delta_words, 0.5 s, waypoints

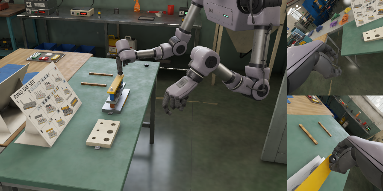R -136 712 1599, 0 100 0, -13 0 99, 30, tips 15 24 124, 22 69 125, 5 70 126, -12 43 56, -28 40 51. L 128 555 903, 1 100 0, 94 -1 35, 36, tips 15 -21 124, 23 -72 125, 5 -72 126, -11 -40 66, -27 -37 59. Base. Camera 869, 1 48 88, 100 -2 0

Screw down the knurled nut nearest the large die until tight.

R right 2 ccw 63 open 10t500495500i501506500m500505500r500497509l500498508 L right 0 open 1t500500500i500501500m500500500r500500500l500500500 B500500500
